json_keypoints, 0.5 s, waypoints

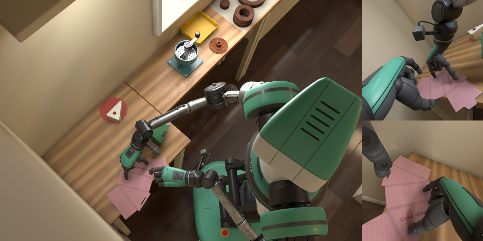R 517 -101 14, -15 24 -96, 83 56 1, 63, tips 16 -8 124, 16 96 126, 6 43 75, -10 40 67, -22 39 60. L 417 -53 102, 49 -10 -87, -85 18 -50, 46, tips 16 -4 124, 15 -86 120, 6 -43 74, -10 -40 66, -22 -39 59. Base. Camera 426 299 1635, -7 -35 -93, -100 8 4
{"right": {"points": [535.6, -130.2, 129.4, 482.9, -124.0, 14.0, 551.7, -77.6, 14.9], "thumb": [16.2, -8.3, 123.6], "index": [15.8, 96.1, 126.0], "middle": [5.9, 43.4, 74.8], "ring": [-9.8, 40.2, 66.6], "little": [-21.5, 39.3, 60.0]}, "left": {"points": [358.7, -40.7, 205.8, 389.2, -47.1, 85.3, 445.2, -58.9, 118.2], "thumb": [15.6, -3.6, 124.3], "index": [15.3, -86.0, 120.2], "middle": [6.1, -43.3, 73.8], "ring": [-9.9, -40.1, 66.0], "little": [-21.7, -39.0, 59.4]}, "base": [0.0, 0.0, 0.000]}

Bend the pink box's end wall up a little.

{"right": {"points": [532.9, -129.4, 122.3, 486.0, -118.8, 7.2, 542.3, -80.8, 7.8], "thumb": [16.2, -4.3, 124.6], "index": [15.8, 92.1, 127.0], "middle": [5.9, 43.4, 75.0], "ring": [-10.1, 40.2, 66.9], "little": [-21.3, 39.3, 60.1]}, "left": {"points": [328.9, -74.5, 139.8, 366.2, -81.2, 22.0, 416.5, -90.0, 53.9], "thumb": [15.6, -7.4, 118.8], "index": [15.3, -84.6, 116.0], "middle": [6.1, -43.3, 73.9], "ring": [-9.9, -40.0, 66.0], "little": [-21.5, -38.9, 59.3]}, "base": [-0.1, 0.0, 0.000]}
